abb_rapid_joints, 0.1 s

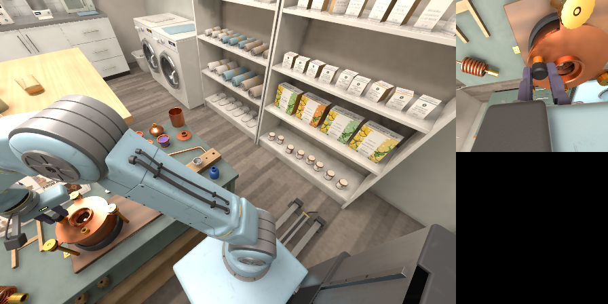R joints -41 36 6 85 -23 70 29, 462 400 151, 0 0 -100, 0 -100 0, 22. Torso joints 418. Base. Camera 0 134 643, 50 -43 -75, -65 -76 0
MoveAbsJ [-41.3,36.0,5.7,84.9,-23.1,69.9,28.9], vmax, fine, tool0;
g_MoveTo 22.3;
Set_torso [418.0];
Set_base [0.0,0.0,0.0];

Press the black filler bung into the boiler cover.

MoveAbsJ [-41.3,35.9,5.7,84.8,-23.2,70.1,28.8], vmax, fine, tool0;
g_MoveTo 0.0;
